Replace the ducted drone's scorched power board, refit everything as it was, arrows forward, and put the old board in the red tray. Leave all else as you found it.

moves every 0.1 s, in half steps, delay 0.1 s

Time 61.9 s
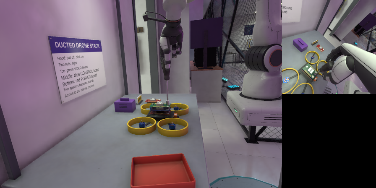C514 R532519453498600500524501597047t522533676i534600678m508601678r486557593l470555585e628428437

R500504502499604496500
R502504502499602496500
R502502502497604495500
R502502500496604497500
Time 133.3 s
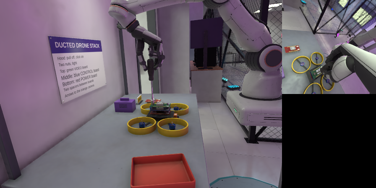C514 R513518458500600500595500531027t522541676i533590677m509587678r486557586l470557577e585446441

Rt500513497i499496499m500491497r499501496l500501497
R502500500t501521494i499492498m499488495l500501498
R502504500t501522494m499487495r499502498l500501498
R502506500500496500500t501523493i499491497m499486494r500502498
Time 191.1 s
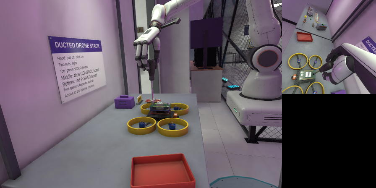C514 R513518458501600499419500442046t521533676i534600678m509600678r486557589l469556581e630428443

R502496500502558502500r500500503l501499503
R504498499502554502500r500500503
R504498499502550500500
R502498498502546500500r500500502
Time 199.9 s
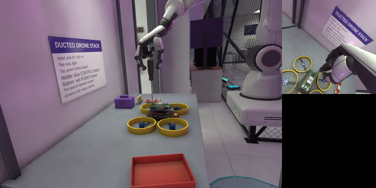C514 R513518458500600499403500524046t521533677i533600678m509600678r486557594l470556584e645428438

R500500500502542498500
R500498498500544498500
R502498500500546498500
R502500500502556498500
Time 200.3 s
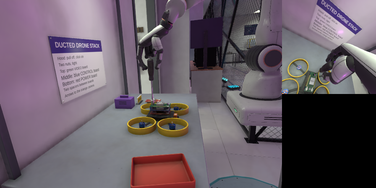C514 R513518458500600499416501554046t521533677i533600678m509600678r486557594l470556584e643428439

R500500500502570498500
R500500500502578498500
R500502500500586498500
R500502500501596496500
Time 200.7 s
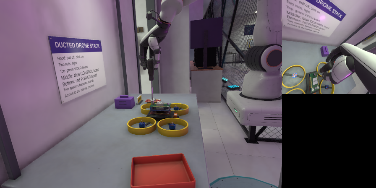C514 R513518458499600499456500590046t521533677i533600678m509600678r486557594l470556584e630428438

R500502500501600496500
R500502500499600496500
R502504500499602496500
R502504500499604496500t500504500i500496500m500496500
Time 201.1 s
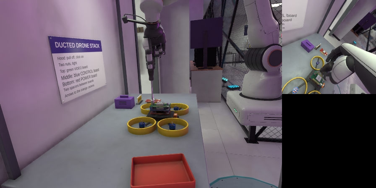C514 R513518458498600500529501596046t521533677i533600678m509600678r486557594l470556584e607434436

R502504500497604495500t500503499i500498499m500498499
R502502502497598495500t500509499i500495499m500496499r500500498l500500498
R502502502496580497500t499500500i500499500m501500500r499500500l500499500
R502502502498558498500t500504500i500498500m500498500r500500499l500500499
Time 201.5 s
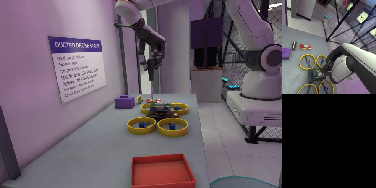C514 R513518459499600501586500550037t522538676i533596677m509597677r486557593l470556583e589444439

R504500501498534498500t500499501r500500501l500500501
R504500501498516500500t500503500i500496500m500495500r500500501
Rt500504500
Rt500505500i500496500m500496500
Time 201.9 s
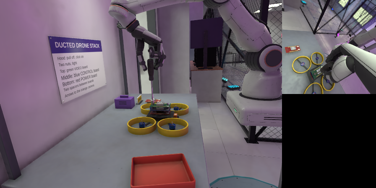C514 R513518459500600500596500529033t521539677i533594678m509594678r486557593l470556584e586446441

Rt500504500i500496500m500496500
Rt500504500i500496500m500496500
R502498500500494500500t500499500i500501500m500496500
R502498498500474500500t500505498i500499499m500499499r500500499
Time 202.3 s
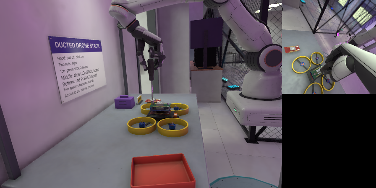C514 R513518459500600500595500530026t521542677i534590678m509590678r486557594l470556584e586446441

R502498498500450500500t501512497i499496499m500497498r500501496l501500497
R504496499500424500500t501519495i499492498m500494497r500500496l501501496
R504496499500404502500r500500496
R504496501502396502500i499491498m499492497r500500496l501501496
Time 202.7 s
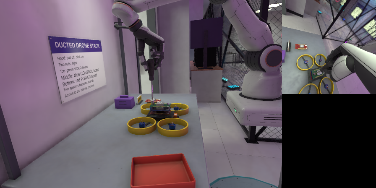C514 R513518458501600499573500568024t522545676i533590678m509590677r486557590l470556581e596439437

R504494501502394502500r500500496
R502494500501398504500r500501496l501501497
R502494500501398504500m500492497r500501496l500501497
R504494501501400504500
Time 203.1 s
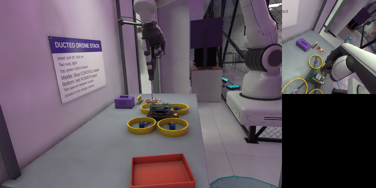C514 R513518458501600499504501600023t522545676i534590678m508589677r486557585l470558577e619430437

R506492501501400504500r499501496l500501497
R506492501499406504500
R504492503499420504500r499501497l500501497
R502494502499432504500
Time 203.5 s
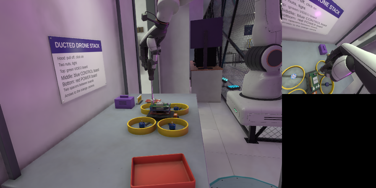C514 R513518458502600500437501577024t522545676i534590678m509589677r486558581l469559574e638428439

R502494502499436504500r500502499
R504494503499446504500
R503494505499454504500
R501496504499458504500r500502499
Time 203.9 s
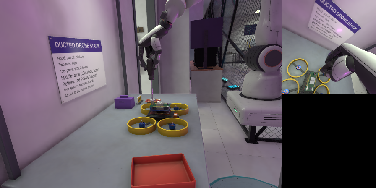C514 R513518458501600500409501542023t522545676i534590678m509589677r486560580l469559572e644428439

R502496502500460502500
R502496502500460502500
R502496502498458502500
R501496504498456502500
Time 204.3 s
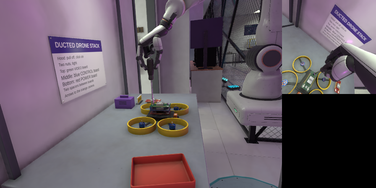C514 R513518458500600501401500512023t522545676i534590678m509589677r486561579l469559572e644428438

R501496504498458502500
R500496502500458502500
R500496502500456502500
R502496502498450500500
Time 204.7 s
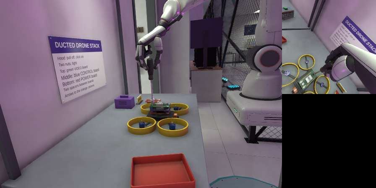C514 R513518458500600501402500479023t522545676i534590678m509590677r486561579l469559572e639428440

R502496502498442500500
R500496502498438502500
R502498502498432500500
R502498502500422500500
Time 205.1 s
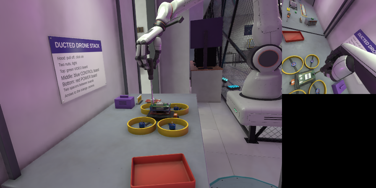C514 R513518458499600500421500439023t522545676i534590678m509590677r486561579l469559572e627429445

R500500502500414500500
R500500502498410498500
R502502500499406496500
R502502500501414496500
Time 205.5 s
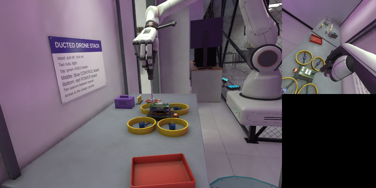C514 R513518458498600500474500403023t522545676i534590678m509589677r486561579l469559572e608435453

R502500500501432496500t500515496m500493497
R502500500499462496500t500507498i499496499m500497499
R502500500499492496500t501500500i500501500m499500500
R504498501500512498500t500499500m500501500
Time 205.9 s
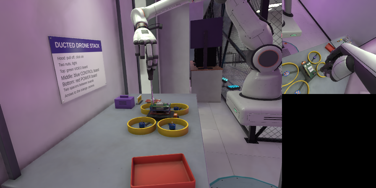C514 R513518458499600500515500401024t521544676i534590678m509590678r486561579l469559572e599439455

R504496501500524500500t500499500i500502500m500502500
R504496501500538500500t500498500i500502500m500502500
R502496500500552500500t500497500i500503500m500503500
R502496500500568500500t500491500i500508500m500509500r500499502l500499502
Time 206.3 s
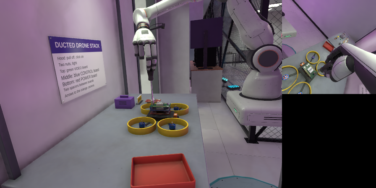C514 R513518458500600500493500400029t522542677i534592678m509592678r486561579l469559572e606436453

R504496501500584502500t500491500m500508500r500497509l501497508
R504496501500590502500r500498506l501498505
R504494499500588502500r500498509l501498508
R504496499499580504500r500498507l501499506
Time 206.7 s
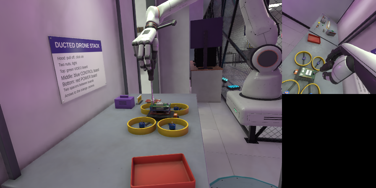C514 R513518458502600500436501423046t522533677i534600678m509600678r486559586l469557578e623430447

R504496499501572504500
R502496498502562502500
R502498500502556502500r500500501l500500501
R502500500502554502500
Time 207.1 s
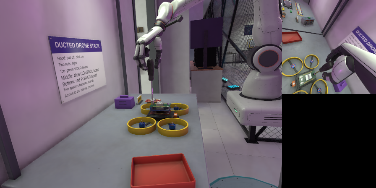C514 R513518458501600499406501465047t522533677i534600678m509601678r486557593l470556584e636428441

R502498498502550500500
R502498498502546500500
R502498498502544500500
R502498498502542500500
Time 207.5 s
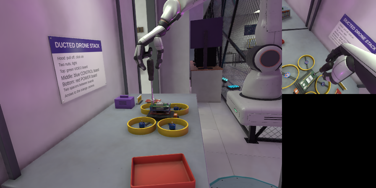C514 R513518458501600499400501497047t522532677i534600678m509601678r486557593l470556584e642428439

R502498498502542500500
R502498500502542500500
R500498500502544500500
R500500500502544500500
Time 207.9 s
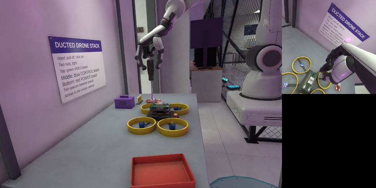C514 R513518458500600499406500533047t522532677i534600678m509601678r486557593l470556584e645428439

R502500500502542498500
R502500500500548498500
R500500500500560498500
R500500500502570498500
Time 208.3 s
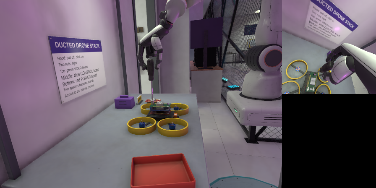C514 R513518458499600499423500564047t522532677i534600678m509601678r486557593l470556584e641428439

R500500500502580498500
R500502500501592496500
R500502500501596496500
R500502500501600496500
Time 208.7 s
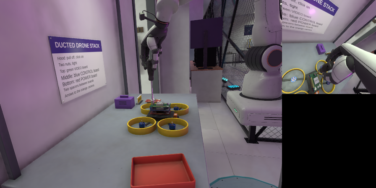C514 R513518458499600499476500597047t522532677i534600678m509601678r486557593l470556584e623429437

R502502500499600496500
R502504500499604496500
R502504500499602496500t500504500i500495500m500496500
R502504500497604495500t500505500m500495500
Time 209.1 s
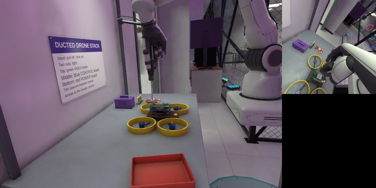C514 R513518458498600500550501586047t522532677i534600678m509601678r486557593l470556584e600437436

R502502500496598497500
R502502502498578498500t500503500
R502502500498554498500t499500500i500498500
R502500500498530498500t500504500i500495500m500495500
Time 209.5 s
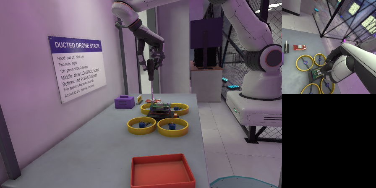C514 R513518458499600501592500539037t522538677i534595678m508596678r486557593l470556584e587445440

R502500500498512500500i500494500
Rt500505500i500494500m500495500
Rt500504500i500494500m500495500
R504498503t500499500i500499500m500495500
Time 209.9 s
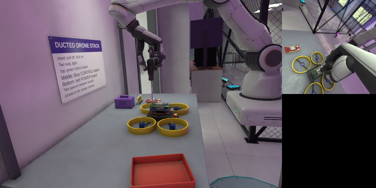C514 R513518458500600500595500530029t522540677i534589678m508591678r486557593l470556584e586446441

Rt500505499i499497499m500498499
R504500501500492500500t501513497i499495498m500497498r500501497l501501497
R502498502500470500500t501516496i499494498m500496498r500500496l501501496
R504496503500444500500t501513497r500500496
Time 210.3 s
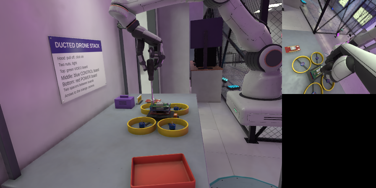C514 R513518458500600500595500532027t522541677i534588678m508589678r486557593l470556584e586446440

R504496501500420500500t501514497i499492498m500493498r500500496l501501496
R504496499502402502500t501516496i499490498m500492497r499500496
R502496498502396502500t501518495i498490497r499500496l500501497
R502496500502396502500r500501496l500500497
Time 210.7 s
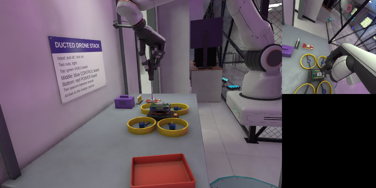C514 R513518459500600499555500583025t522542677i534587678m509589678r486557587l470557578e602436436

R502494500502396502500i498491497m500492497r500501496l500501497
R504494501501400504500r500501496l500501497
R506494501501400504500
R506494501499400504500r499502498l500501497
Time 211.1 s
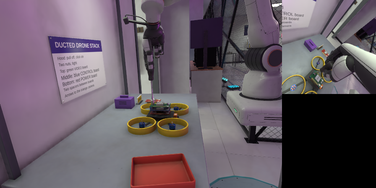C514 R513518458501600500481501598025t522542677i534588678m509589678r486558582l469559574e626429438

R504492501499410504500
R504492503501424506500
R502494502499432504500r500502498
R502494502499440504500
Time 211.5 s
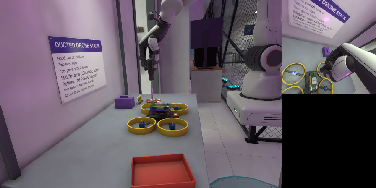C514 R513518458501600500425501567025t522542677i534588678m509589678r485560580l469559572e641428439

R501494504499450504500
R503494505499456504500
R501494504499458504500
R502496502500458502500
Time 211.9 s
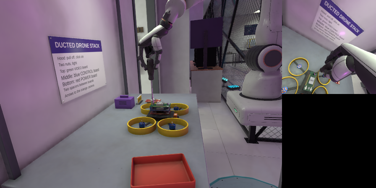C514 R513518458501600500406500534025t522542677i534588678m509589678r486561579l469559572e644428439

R502496502498458502500
R502496502498458502500
R501496504500456502500
R502496502500458502500
